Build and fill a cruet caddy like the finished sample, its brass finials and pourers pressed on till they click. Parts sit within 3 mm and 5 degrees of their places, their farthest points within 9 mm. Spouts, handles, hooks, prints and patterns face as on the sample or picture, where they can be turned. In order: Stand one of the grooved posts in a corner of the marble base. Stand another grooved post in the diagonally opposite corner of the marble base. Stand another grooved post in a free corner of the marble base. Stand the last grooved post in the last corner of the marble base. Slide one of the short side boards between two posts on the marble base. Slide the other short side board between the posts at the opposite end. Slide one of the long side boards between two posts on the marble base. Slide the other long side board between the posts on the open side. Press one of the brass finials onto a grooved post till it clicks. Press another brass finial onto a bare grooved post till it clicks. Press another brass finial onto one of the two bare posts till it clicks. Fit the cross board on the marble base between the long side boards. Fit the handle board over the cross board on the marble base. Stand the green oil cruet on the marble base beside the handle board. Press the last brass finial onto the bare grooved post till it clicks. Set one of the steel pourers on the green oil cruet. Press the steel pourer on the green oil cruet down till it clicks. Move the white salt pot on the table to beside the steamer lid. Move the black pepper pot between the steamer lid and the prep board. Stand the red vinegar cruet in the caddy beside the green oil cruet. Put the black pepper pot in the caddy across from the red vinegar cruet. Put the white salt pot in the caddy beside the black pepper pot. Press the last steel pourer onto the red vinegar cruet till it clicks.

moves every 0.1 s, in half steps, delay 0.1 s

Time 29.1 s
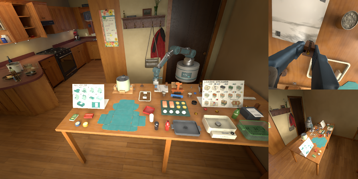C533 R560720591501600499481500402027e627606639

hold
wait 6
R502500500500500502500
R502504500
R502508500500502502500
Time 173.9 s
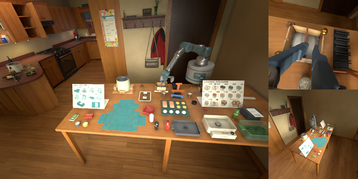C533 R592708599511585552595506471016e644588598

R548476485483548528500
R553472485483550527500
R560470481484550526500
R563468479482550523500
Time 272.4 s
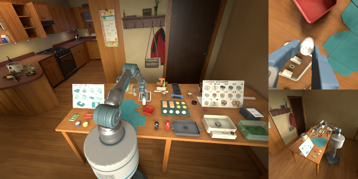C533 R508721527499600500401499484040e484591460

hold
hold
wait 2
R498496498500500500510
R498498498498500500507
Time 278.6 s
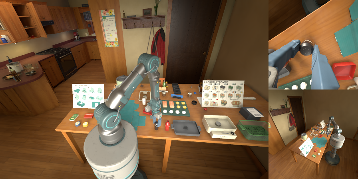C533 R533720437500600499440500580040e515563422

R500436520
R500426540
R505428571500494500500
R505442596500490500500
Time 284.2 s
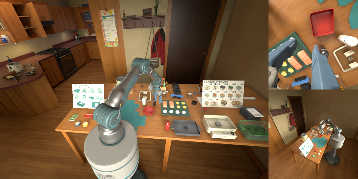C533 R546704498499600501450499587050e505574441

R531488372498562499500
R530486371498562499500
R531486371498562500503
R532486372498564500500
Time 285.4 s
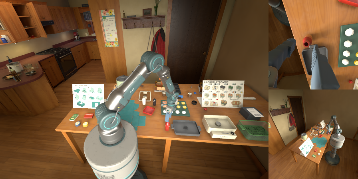C533 R564703434500600501555500583053e520558409

hold
hold
hold
R496510498
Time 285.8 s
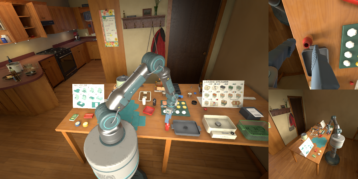C533 R564705435500600500555500584053e520559409

R494526499
R494542499
R497548499
R497546499
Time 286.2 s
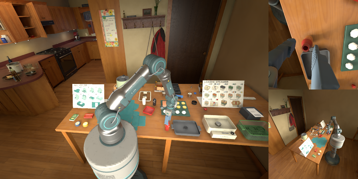C533 R563713435500600500555500584053e523564411

R499538498500500500495
R498526497
R496518493
hold
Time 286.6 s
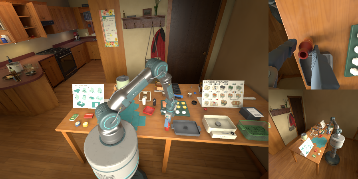C533 R563719434500600500555500584048e526569413

R495500496
hold
R497498499500500500460
R499498498500500500460
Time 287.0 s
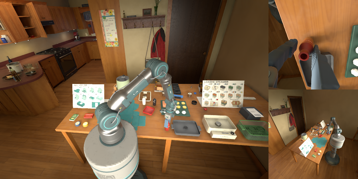C533 R563720434500600500555500584041e526570413

R499498498500500500490
R499498498500500500490
R499498498499500498490
hold
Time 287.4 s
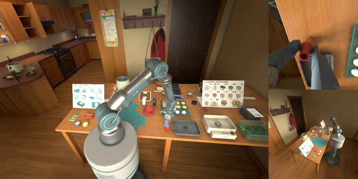C533 R563720434499600499555501584040e526570413

hold
R497498499502500499500
hold
hold
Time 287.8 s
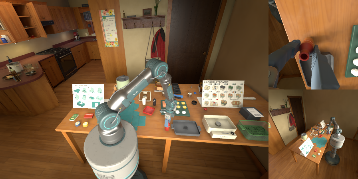C533 R563720434500600500555500584040e526570413

hold
R499478498
R496456498
R491428494
R486408490
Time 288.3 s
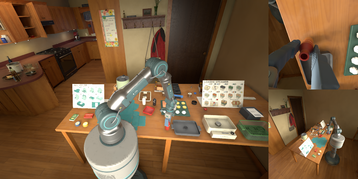C533 R563716434500600500555500584040e525566412

R478392485
R470384479
R464382474
R459382470
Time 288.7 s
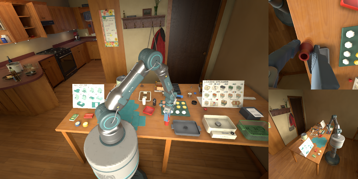C533 R558692431501600500555499584040e510545403

R455384468
R451386465
R450388464
R450390464
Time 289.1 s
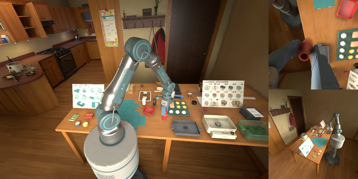C533 R550671425501600500555499584040e496533395

R452394467
R455404467
R465436475
R476468482
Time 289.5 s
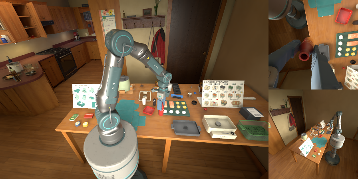C533 R540650418501600500555499584040e476523383

R489488490
hold
hold
hold
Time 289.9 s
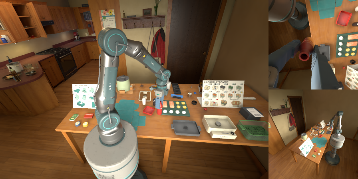C533 R537646416500600500555500584040e472522381

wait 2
B499503500
B498509500
B497515501
B496522501
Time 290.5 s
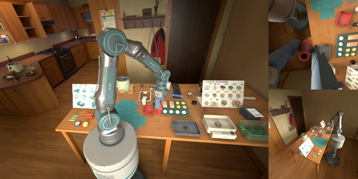C533 R536646416500600500555500584040e470522381

B495528501
R496498498 B494534501
B493539501
B491545501
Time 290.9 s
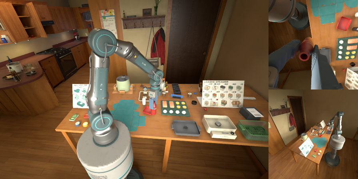C533 R524646416500600500554500584040e459521381

B490550502
R496496498 B489555502
B489559502
B488563502
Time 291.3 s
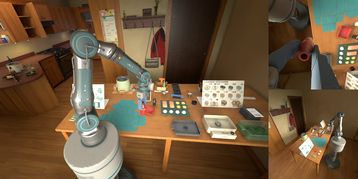C533 R503646416500600500554500584040e438522380

B487566503
B487569503
B487572502
B486573502
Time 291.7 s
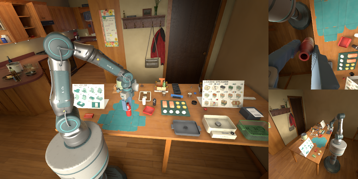C533 R475646416500600500553500585040e410522380

B485574502
B485575503
B486575503
B486574503
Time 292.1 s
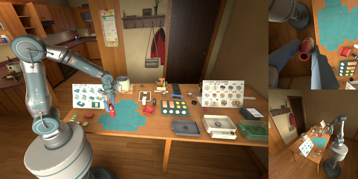C533 R439646415500600500553500585040e370522379

B486573502
B486572502
B487569502
B487566502
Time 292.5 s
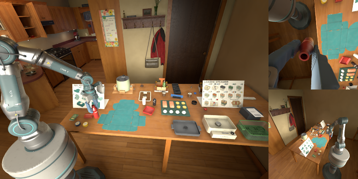C533 R411646415500600500552500585040e347522378

B488563502
B489560502
B489555502
B490550502
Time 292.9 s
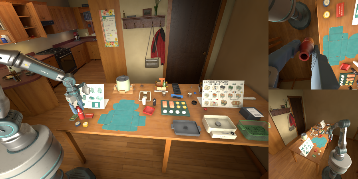C533 R383646414500600500552500586040e319522377

B491545502
B492540502
B493535501
B495529501
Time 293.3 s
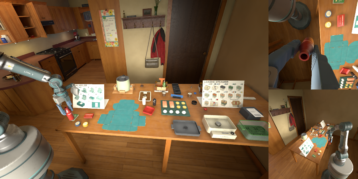C533 R363646414500600500551500586040e299522376

B496522501
B497516500
B498510500
B500504499
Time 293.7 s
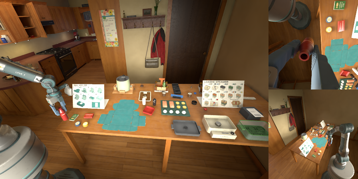C533 R353646413500600500551500586040e289522376

B500503496
B500506489
B500511482
B501515475
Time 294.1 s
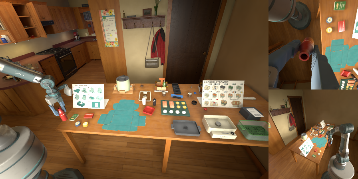C533 R352646412500600500553500585040e286522375

B501519468
B501523461
B501527455
B501531449
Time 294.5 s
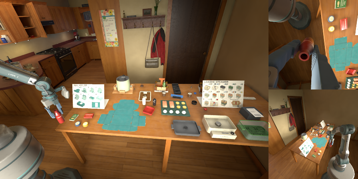C533 R348646405500600500561500579040e279522375

B501534444
B502537438
B503540433
B503543429
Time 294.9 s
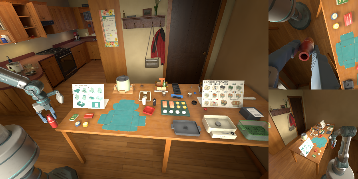C533 R342646394500600500572500570040e271522375

B503545425
B503547421
B503549418
B504551416
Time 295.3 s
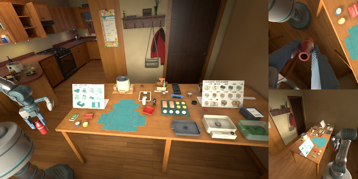C533 R329646380500600500587500550040e253522379

B504552415
B504552413
B504552412
B504553412
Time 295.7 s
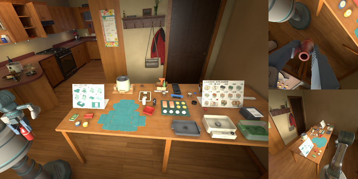C533 R314646370500600500595500530040e241522385

B504553413
B504552414
B504550416
B504549418
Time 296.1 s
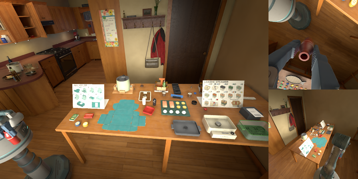C533 R292646362500600500600500501040e226522398

B504548421
B503546424
B503543428
B502541432
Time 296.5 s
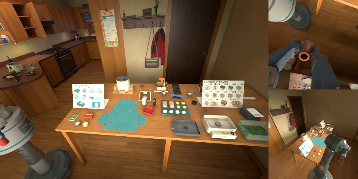C533 R277646361500600500598500481040e219522408

B502538437
B502535443
B502531448
B501528454
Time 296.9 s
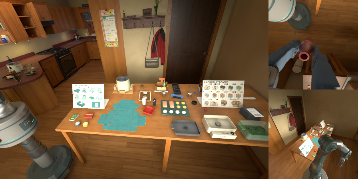C533 R261646362500600500593500463040e214522419

B501524460
B501520467
B501516473
B500512480
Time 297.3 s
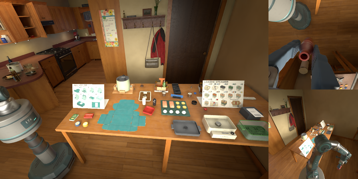C533 R252646365500600500588500452040e212522427

B500507488
B500503495
B500503499
B500506500
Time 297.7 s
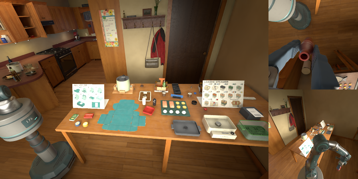C533 R249646366500600500586500449040e211522430

B500511500
B500517500
B500522500
B500527500
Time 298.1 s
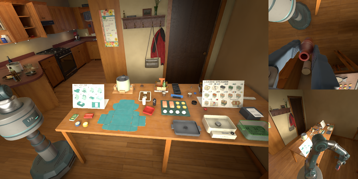C533 R250646371500600500586500449040e212522437

B500531500
B500536499
B500541499
B500545500
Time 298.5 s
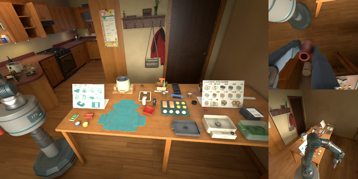C533 R251646384500600500586500449040e214522451

B500549500
B500553500
B500557499
B500560500
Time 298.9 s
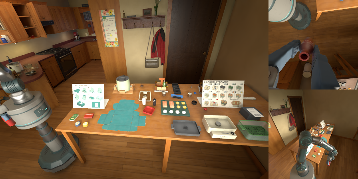C533 R254646402500600500586500449040e216522467

B500564500
B500567500
B500569499
B500571499
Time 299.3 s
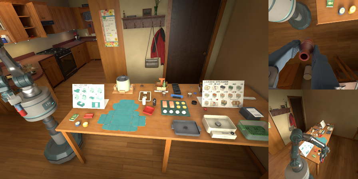C533 R258646432500600500586500449040e221522500

B500573499
B500575499
B500576500
B500577500
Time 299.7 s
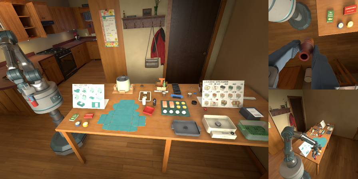C533 R261646459500600500586500448040e224522523

B500577500
B500578499
B500578499
B500577499
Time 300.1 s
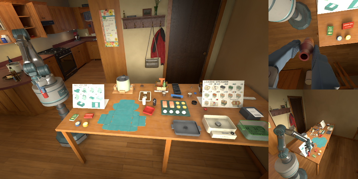C533 R266646495500600500586500448040e229522563

B500576500
B500576500
B500575499
B500573499
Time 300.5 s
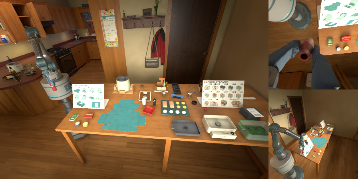C533 R270646523500600500585500448040e233522587

B500570499
B500568500
B500565500
B500562500
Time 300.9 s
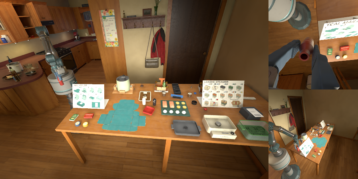C533 R275646555500600500585500448040e238522623

B500559499
B500556499
B500552500
B500548500
